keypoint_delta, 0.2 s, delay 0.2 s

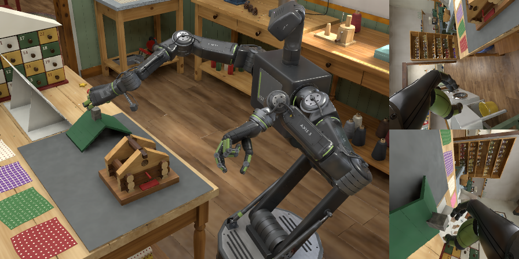R -416 887 1577, -46 64 62, -81 0 -59, 44, tips 15 18 124, 24 76 126, 6 76 126, -10 40 66, -21 39 60. L 113 739 951, -10 71 -70, 99 0 -15, 35, tips 15 -22 124, 24 -72 126, 6 -72 125, -10 -40 66, -21 -39 59. Base. Camera 1049, 0 54 84, 100 0 0

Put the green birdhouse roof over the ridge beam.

R500532498504500503497500497t500500500i500500500m500500500r500500499l500500500 L500500500495500501504500499t500500500m501499500r500500500l500500500 B500500500
